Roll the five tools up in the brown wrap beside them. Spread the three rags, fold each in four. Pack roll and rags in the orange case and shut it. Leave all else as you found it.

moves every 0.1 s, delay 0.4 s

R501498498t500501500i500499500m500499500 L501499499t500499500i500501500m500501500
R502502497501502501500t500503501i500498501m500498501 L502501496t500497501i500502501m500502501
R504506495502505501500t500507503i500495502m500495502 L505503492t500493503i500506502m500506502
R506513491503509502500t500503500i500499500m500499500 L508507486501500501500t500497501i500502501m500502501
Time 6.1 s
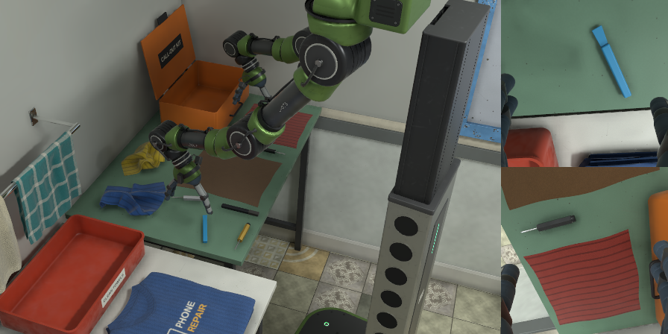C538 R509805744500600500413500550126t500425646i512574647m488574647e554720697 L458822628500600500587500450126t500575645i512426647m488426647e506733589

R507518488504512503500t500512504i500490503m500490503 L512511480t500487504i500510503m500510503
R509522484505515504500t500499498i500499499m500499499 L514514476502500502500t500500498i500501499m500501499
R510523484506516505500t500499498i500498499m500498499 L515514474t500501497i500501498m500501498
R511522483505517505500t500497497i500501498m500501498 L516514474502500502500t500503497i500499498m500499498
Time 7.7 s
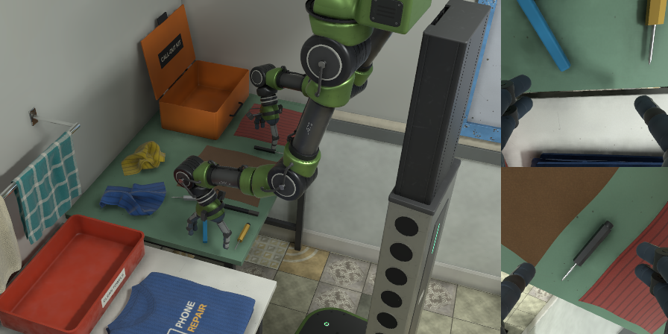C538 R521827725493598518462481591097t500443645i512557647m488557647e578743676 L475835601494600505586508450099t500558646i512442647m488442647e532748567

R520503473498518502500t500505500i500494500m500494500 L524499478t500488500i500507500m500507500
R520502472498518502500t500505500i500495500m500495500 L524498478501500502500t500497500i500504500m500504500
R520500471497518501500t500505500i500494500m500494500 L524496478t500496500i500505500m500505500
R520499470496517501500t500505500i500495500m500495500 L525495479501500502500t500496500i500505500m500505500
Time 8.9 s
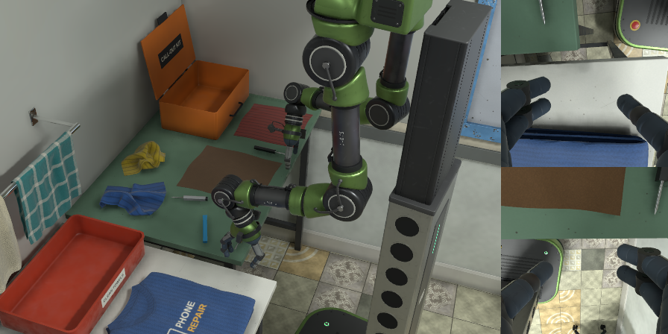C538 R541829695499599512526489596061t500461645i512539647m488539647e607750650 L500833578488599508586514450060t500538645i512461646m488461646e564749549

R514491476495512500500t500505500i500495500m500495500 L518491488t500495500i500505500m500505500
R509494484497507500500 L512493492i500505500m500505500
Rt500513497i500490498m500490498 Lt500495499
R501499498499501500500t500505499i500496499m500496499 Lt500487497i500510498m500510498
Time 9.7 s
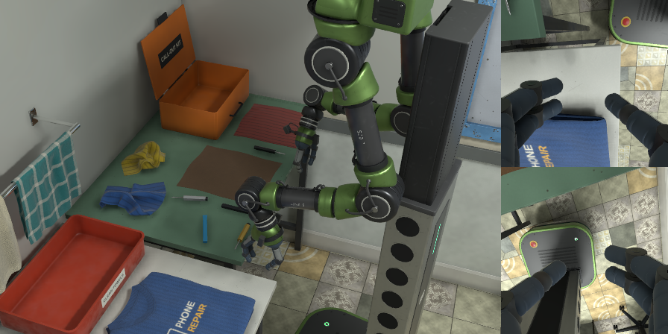C538 R550823678500600501553499585032t500476644i512526646m488526646e622748636 L512827569485598509585518450039t500528645i512471646m488471646e582744543

B508490505
B516480509
B524471514
B531463517
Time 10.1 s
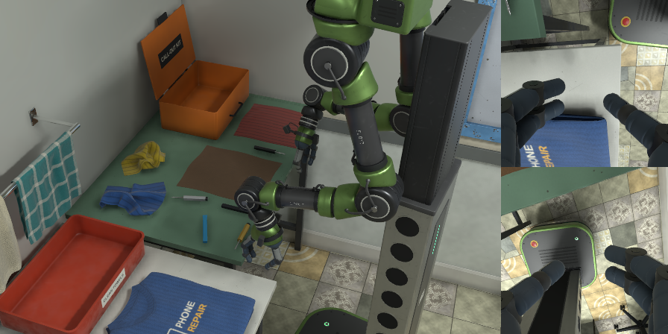C538 R550823678500600500553500585039t500471646i512528646m488528646e622748636 L512827570485598509585517450038t500528645i512473646m488473646e582744543

B536457520
B540453522
B541452523
B540453523
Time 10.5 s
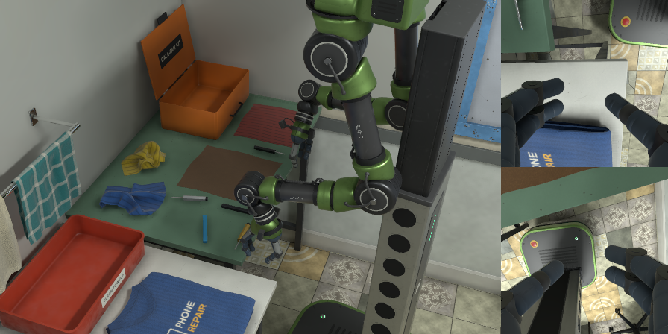C538 R546823688500600501550499586040t500471646i512528647m488528647e619748647 L511827578484598509587518453040t500529645i512472646m488472646e582744552

B538455522
B535459520
B530465517
B523472513
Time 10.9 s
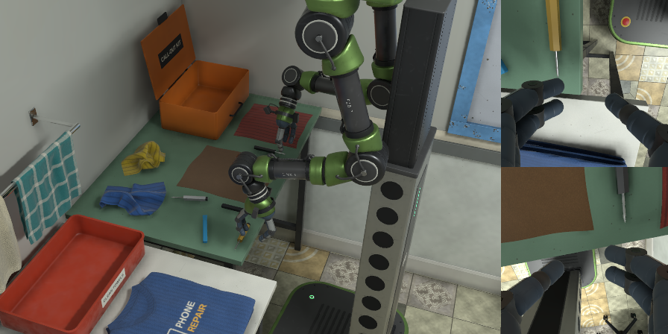C538 R534823712500600500544500590040t500471646i512528647m488528647e610748674 L507827600484598507590517459040t500529645i512472646m488472646e579744577

B515481509
B507491505
hold
hold
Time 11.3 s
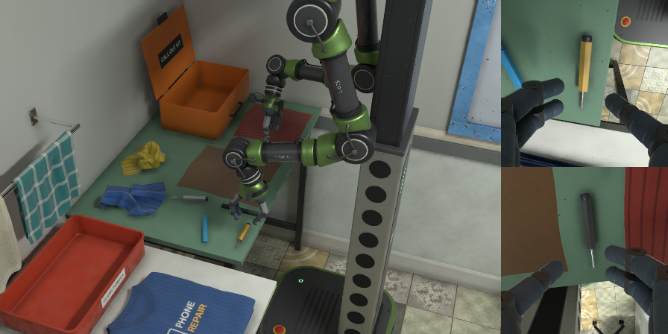C538 R523823730501600500539500592040t500471646i512528647m488528647e601748698 L502827617484599506592517464040t500529645i512472646m488472646e576744599

hold
hold
hold
hold
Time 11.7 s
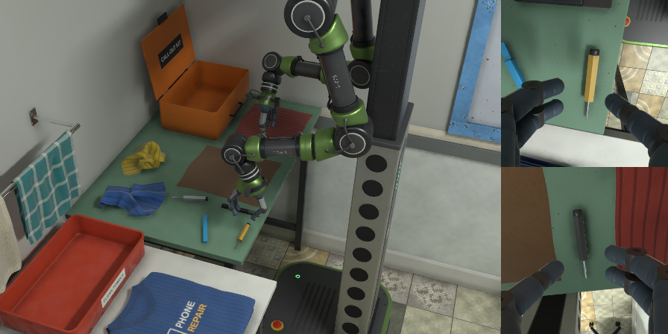C538 R521823733500600500538500593040t500471646i512528647m488528647e599748704 L502827620484598506592517466040t500529645i512472646m488472646e575744605

hold
hold
hold
R501504498 L500504498500500499500t500499500i500501500m500501500
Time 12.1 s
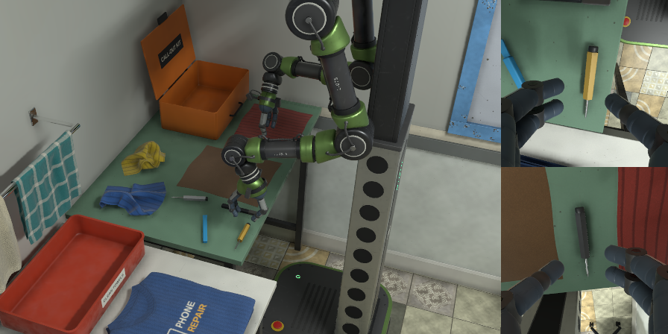C538 R521823733500600500538500593040t500471646i512528647m488528647e598748704 L502827620484598506592517465040t500529645i512472646m488472646e575744605

R500510499500499500500t500501500 L499508499499500497500t500497500i500502500m500502500
R500517499t500505499i500497500m500497500 L498514499498500495500t500498500
R499522500500498500500t500503500 L498519499498500494500t500494498i500505499m500505499
R499525499t500506498i500496499m500496499 L497521498498500493500t500499500i500502500m500502500
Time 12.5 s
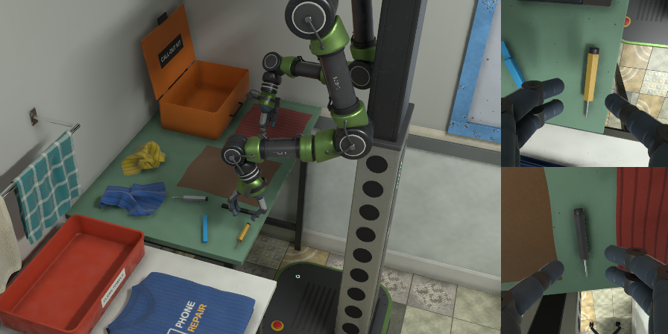C538 R521823733500600500538500593040t500471646i512528647m488528647e598748704 L502827620484599506592517465039t500529645i512472646m488472646e575744605

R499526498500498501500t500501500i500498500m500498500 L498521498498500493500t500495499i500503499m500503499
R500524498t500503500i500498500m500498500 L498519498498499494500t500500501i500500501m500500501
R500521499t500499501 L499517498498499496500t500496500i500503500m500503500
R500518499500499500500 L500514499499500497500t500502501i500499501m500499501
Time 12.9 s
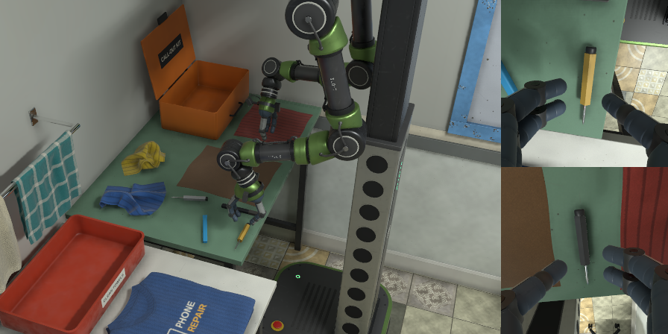C538 R521830733501600500536500593033t500475645i512525646m488525646e596748706 L501833619491600504593510465031t500524644i512476646m488476646e569746607

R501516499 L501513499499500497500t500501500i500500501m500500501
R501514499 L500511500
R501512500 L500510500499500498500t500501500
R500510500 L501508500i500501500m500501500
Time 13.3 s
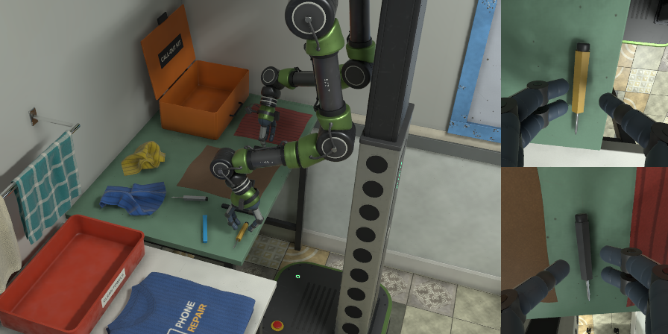C538 R520838733500600500535500594030t500476645i512523646m488523646e595749707 L500839619496600501594504466028t500522645i512477646m488477646e564747608

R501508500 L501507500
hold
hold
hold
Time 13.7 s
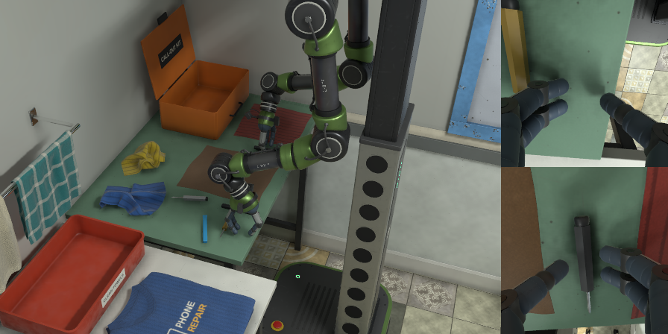C538 R520843732500600500535500594030t500476646i512523646m488523646e593749708 L500843619499600500594501465030t500524645i512476647m488476647e560748609

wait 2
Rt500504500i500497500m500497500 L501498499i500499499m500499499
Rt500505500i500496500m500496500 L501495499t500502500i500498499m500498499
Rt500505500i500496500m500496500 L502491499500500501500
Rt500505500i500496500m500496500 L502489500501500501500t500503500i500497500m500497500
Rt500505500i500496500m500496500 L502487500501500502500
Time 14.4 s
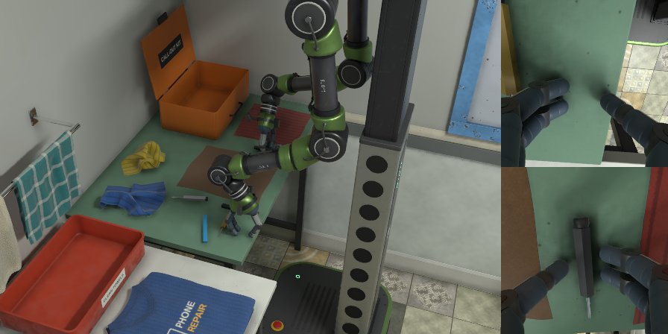C538 R521844733500600500534500594030t500476646i512523646m488523646e592749709 L500845619500600500594500465030t500524645i512477647m488477647e559749609

Rt500505500i500496500m500496500 L501488500t500503500i500497500m500497500
Rt500505500i500496500m500496500 L499488502501500502500
Rt500505500i500496500m500496500 L496490504501500502500t500502500i500497500m500497500
Rt500501499i500501500m500501500 L493492508501499503500
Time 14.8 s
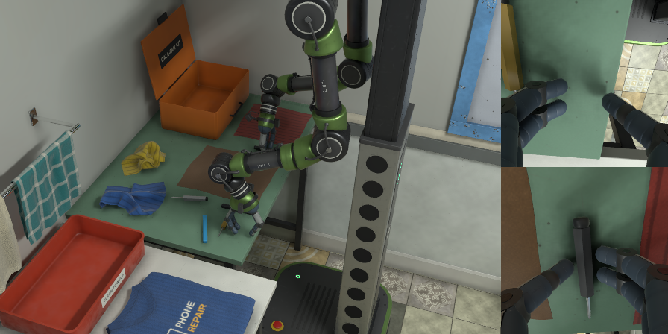C538 R520844732500600500534500594020t500481646i512519646m488519646e592749709 L501842619499600500594501465034t500526645i512475646m488475646e561748608

Rt500505498i500497499m500497499 L490493510501499503500t500502500i500498500m500498500
Rt500506497i500496498m500496498 L487495513501499503500
L485495514501499503500i500499500m500499500
Ri500495499 L485497514501499503500
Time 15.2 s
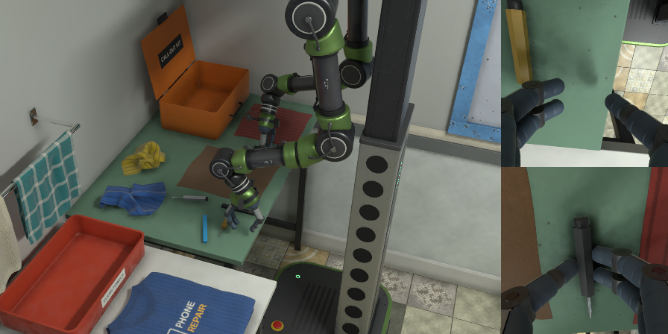C538 R521844732500600500535500594012t500486646i512515647m488515647e592749709 L500838619497600502594504465040t500529645i512472646m488472646e563748608

Ri500496499m500496499 L486498514501499502500
L487499513
Rt500504499 L487499513500499500500
L488500511500499499500
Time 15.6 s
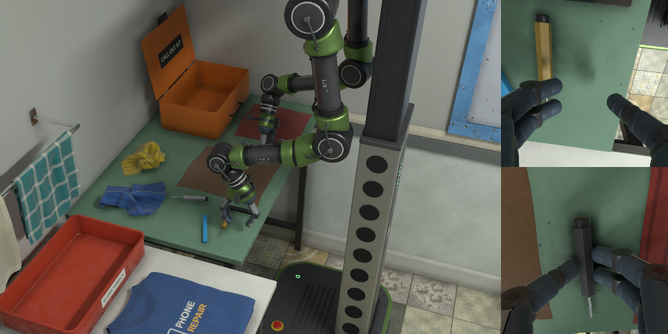C538 R521844732500600500535500594011t500487645i512515646m488515646e592749709 L496836624493600503594508467043t500531645i512470646m488470646e561748607

L489501511500499498500
L491503509500499498500
L493504507499499497500
L496505504499499497500
